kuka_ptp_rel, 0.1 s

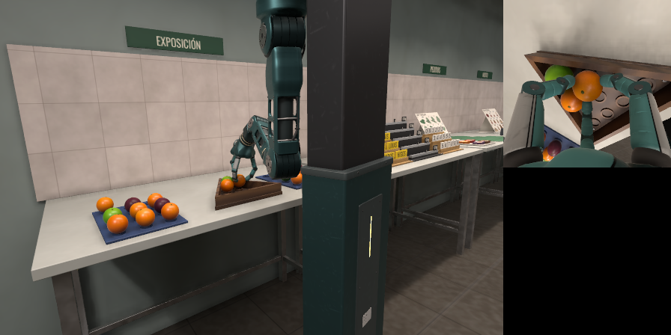R joints 28 -4 124 22 -72 161, 424 -117 70, 22 5 -97, -97 10 -21, 45, tips 0 -30 152, 27 16 152, -27 16 152. Torso joints 738. Base. Camera -437 603 323, 72 -66 -19, -68 -73 -4

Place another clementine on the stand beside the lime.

PTP_REL {A1 -0.05, A2 -0.11, A3 -0.61, A4 0.06, A5 0.69, A6 -0.25}
GRIP(30.6)
SET_thumb({thumb_x 0.0, thumb_y -1.0, thumb_z 0.3})
SET_index({index_x 1.2, index_y 1.0, index_z 0.8})
SET_middle({middle_x -1.0, middle_y 0.7, middle_z 0.7})
